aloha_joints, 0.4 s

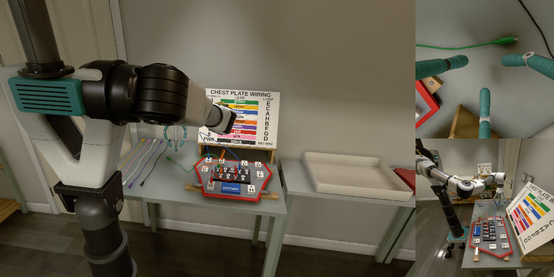R joints 60 20 -72 82 61 -91 40, 625 -48 942, 1 3 -100, 95 30 1, 50, tips 0 -31 199, 27 16 199, -27 16 199. Torso joints 521. Base. Camera -415 -365 1549, 88 12 -46, 14 -99 2
[1.049, 0.340, -1.251, 1.437, 1.073, -1.595, 0.696, 0.29, 0.000, -0.031, 0.199, 0.027, 0.016, 0.199, -0.027, 0.016, 0.199, 0.521, 0.000, 0.000, 0.000]

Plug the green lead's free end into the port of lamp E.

[1.001, 0.190, -1.237, 1.237, 0.968, -1.529, 1.040, 0.29, 0.000, -0.031, 0.199, 0.027, 0.015, 0.199, -0.027, 0.016, 0.199, 0.521, 0.000, 0.000, 0.000]
